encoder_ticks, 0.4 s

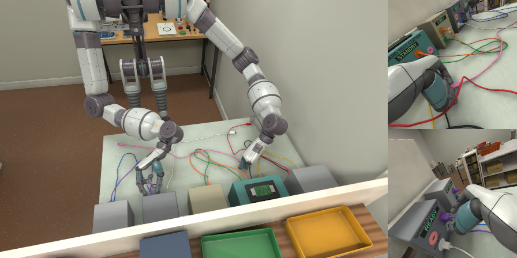R joints 42 5 -49 88 -39 -98 147, 764 -24 93, 82 -1 -57, -1 -100 0, 14, tips 21 34 153, 23 83 155, 9 54 93. L joints 35 49 -22 79 83 -64 -43, 665 427 -2, -10 -10 -99, -72 69 0, 1, tips 24 -42 133, 27 -71 135, 9 -55 79. Torso joints 536. Base. Camera 1180 28 943, -63 17 -76, 21 98 4
2528,2110,1494,3050,1603,933,3723,14,21,34,153,23,83,155,9,54,93,2451,2605,1793,2949,2991,1320,1559,1,24,-42,133,27,-71,135,9,-55,79,536,0,0,2048

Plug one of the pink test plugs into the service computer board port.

2528,2111,1494,3052,1603,932,3723,14,21,34,153,22,82,155,9,54,93,2471,2620,1798,2978,2986,1297,1605,0,25,-46,132,28,-66,134,9,-55,79,536,0,0,2048
